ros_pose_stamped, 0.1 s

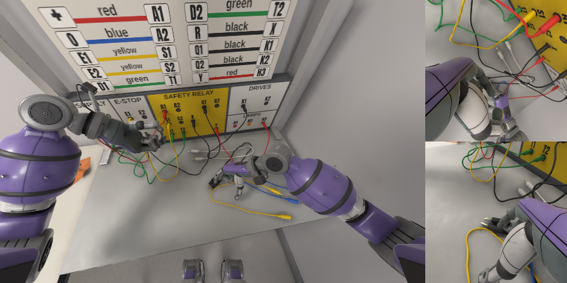R 320 -51 846, -41 20 -89, 67 73 -14, 54, tips 15 2 124, 17 98 124, 6 44 74, -10 40 66. L 398 131 1062, 12 -99 -7, -5 -7 100, 11, tips 17 -28 107, 17 -66 108, 7 -43 74, -10 -40 66. Base. Head 0 52. Camera 137 0 1362, 62 0 -79, 0 -100 0
right_pose: {position: {x: 0.3201, y: -0.0514, z: 0.8459}, orientation: {x: -0.364, y: -0.901, z: -0.018, w: 0.233}}
right_gripper: {position: 0.0538}
right_thumb: {thumb_x: 0.0148, thumb_y: 0.0020, thumb_z: 0.1244}
right_index: {index_x: 0.0167, index_y: 0.0978, index_z: 0.1242}
right_middle: {middle_x: 0.0064, middle_y: 0.0437, middle_z: 0.0742}
right_ring: {ring_x: -0.0101, ring_y: 0.0401, ring_z: 0.0660}
left_pose: {position: {x: 0.3978, y: 0.1313, z: 1.0617}, orientation: {x: 0.730, y: 0.022, z: 0.063, w: 0.681}}
left_gripper: {position: 0.0112}
left_thumb: {thumb_x: 0.0173, thumb_y: -0.0284, thumb_z: 0.1069}
left_index: {index_x: 0.0174, index_y: -0.0660, index_z: 0.1080}
left_middle: {middle_x: 0.0065, middle_y: -0.0432, middle_z: 0.0745}
left_ring: {ring_x: -0.0102, ring_y: -0.0400, ring_z: 0.0658}
base: {forward: 0.0000, left: 0.0000, turn_left: 0.000}
head: {pan: 0.000, tilt: 0.908}

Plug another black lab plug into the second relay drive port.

right_pose: {position: {x: 0.3088, y: -0.0628, z: 0.8428}, orientation: {x: -0.366, y: -0.900, z: -0.008, w: 0.236}}
right_gripper: {position: 0.0503}
right_thumb: {thumb_x: 0.0153, thumb_y: 0.0022, thumb_z: 0.1244}
right_index: {index_x: 0.0142, index_y: 0.0896, index_z: 0.1262}
right_middle: {middle_x: 0.0057, middle_y: 0.0439, middle_z: 0.0740}
right_ring: {ring_x: -0.0101, ring_y: 0.0401, ring_z: 0.0661}
left_pose: {position: {x: 0.3978, y: 0.1309, z: 1.0619}, orientation: {x: 0.730, y: 0.022, z: 0.063, w: 0.681}}
left_gripper: {position: 0.0114}
left_thumb: {thumb_x: 0.0173, thumb_y: -0.0285, thumb_z: 0.1068}
left_index: {index_x: 0.0171, index_y: -0.0667, index_z: 0.1078}
left_middle: {middle_x: 0.0065, middle_y: -0.0433, middle_z: 0.0738}
left_ring: {ring_x: -0.0100, ring_y: -0.0403, ring_z: 0.0654}
base: {forward: 0.0000, left: -0.0001, turn_left: 0.000}
